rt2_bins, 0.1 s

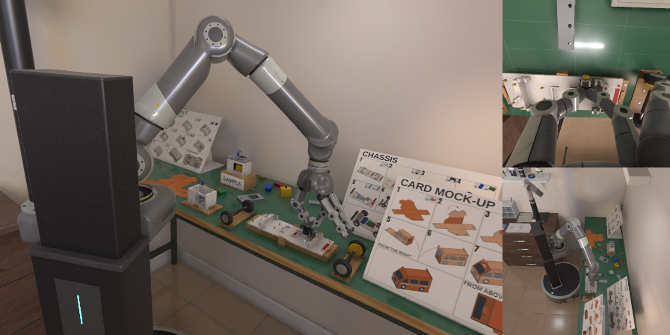R 250 -503 75, -1 0 -100, -43 -90 0, 0, tips 0 -12 176, 30 120 161, 0 8 179, -30 125 157. Base. Camera -641 -450 539, 93 15 -33, 19 -98 7

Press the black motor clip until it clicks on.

0 128 128 126 128 128 128 255 128 130 128 128 124 132 128 126 127 128 125 130 128 128 128
